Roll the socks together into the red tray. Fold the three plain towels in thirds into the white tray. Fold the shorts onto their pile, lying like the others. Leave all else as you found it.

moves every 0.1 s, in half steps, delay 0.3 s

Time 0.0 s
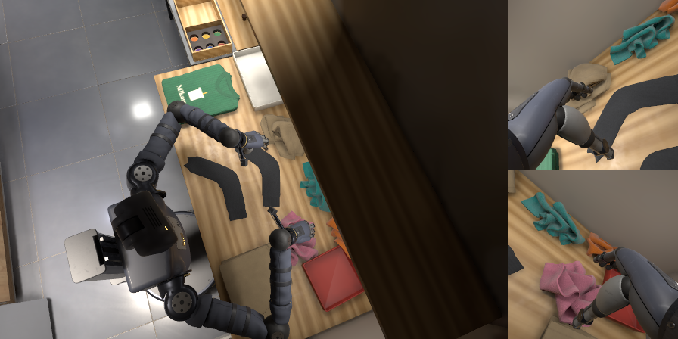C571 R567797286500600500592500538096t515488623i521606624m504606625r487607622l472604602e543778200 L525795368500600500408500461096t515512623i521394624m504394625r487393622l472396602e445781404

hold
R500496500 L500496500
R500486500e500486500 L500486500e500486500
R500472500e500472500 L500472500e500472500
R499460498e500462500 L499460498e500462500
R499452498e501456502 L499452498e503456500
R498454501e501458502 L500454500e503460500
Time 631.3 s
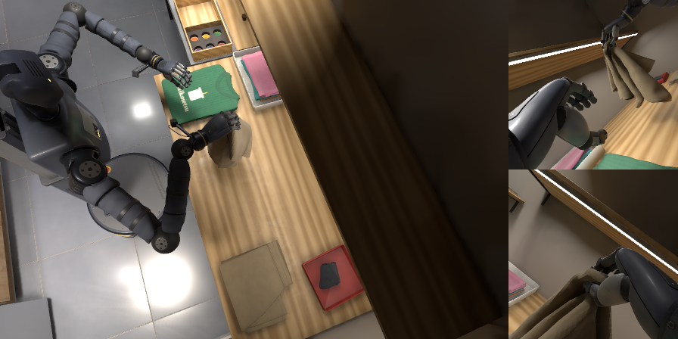C571 R501743377556570545555428543000t520544621i522563627m505557626r487551621l472553609e448762272 L446789441569558456451582531050t515486624i521421625m504421625r488420622l473418610e333759502

R497450500e501456502 L497450500e498454501
R497444500e503452503 L499444498e498452501
R500450500e501454502 L500452500e500456500
R500454500e500456500 L500456500e500456500
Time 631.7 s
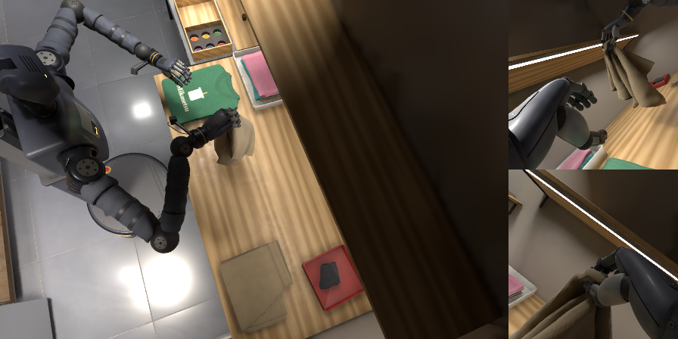C571 R501739377556570545555428543000t520544621i522563627m505557626r487551621l472553609e448757272 L446784441569558456451582531050t515486624i521421625m504421625r488420622l473418610e333754502

R497454500e500456500 L500456500e500456500
R497454500e500456500 L499454498e500456500
R499456498e499456498 L497458500e500456500
R500456500e500456500 L498458501e500456500
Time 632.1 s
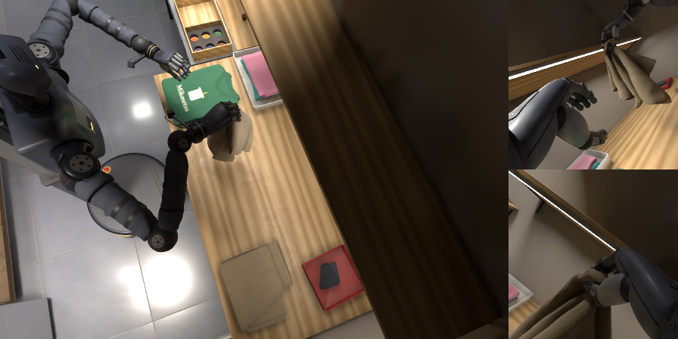C571 R501727377556570545555428543000t520544621i522563627m505557626r487551621l472553609e449747273 L446772441569558456451582531050t515486624i521421625m504421625r488420622l473418610e333744503

R500458500e500456500 L500458500e500458500
R497464500e497460497 L500466500e502462499
R497478500e496472495 L499480498e502474499
hold
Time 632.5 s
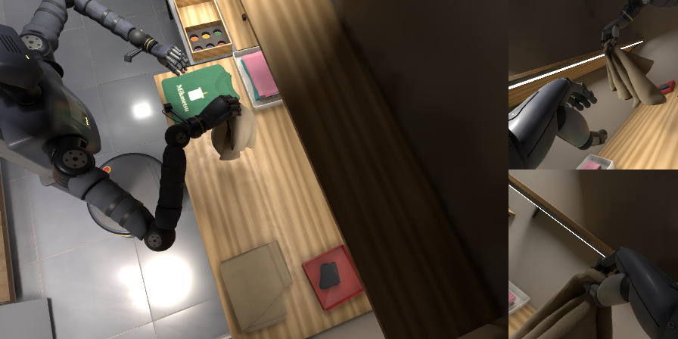C571 R501717377556570545555428543000t520544621i522563627m505557626r487551621l472553609e449737273 L446762441569558456451582531050t515486624i521421625m504421625r488420622l473418610e333734503

hold
hold
hold
R499496498
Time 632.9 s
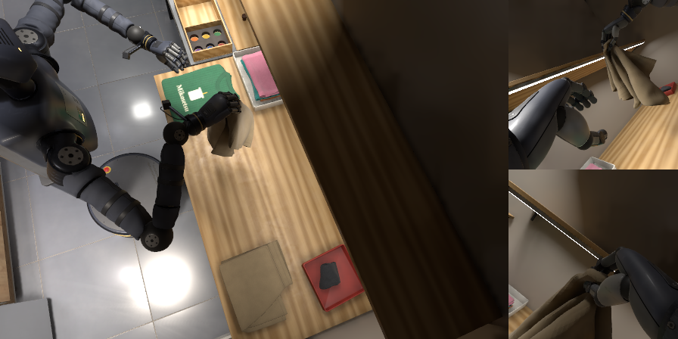C571 R501714377556570545554428544000t520544621i522563627m505557626r487551621l472553609e448731272 L446759441569558456451582531050t515486624i521421625m504421625r488420622l473418610e333729502

hold
hold
hold
hold
